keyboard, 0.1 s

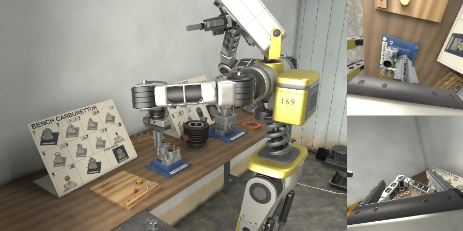R 96 60 1217, -80 7 -60, -59 15 80, 110. L -77 544 1216, 0 100 0, -76 0 65, 8. Base. Camera 1482, -1 33 95, 100 2 0

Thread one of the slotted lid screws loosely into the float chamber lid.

L> x8
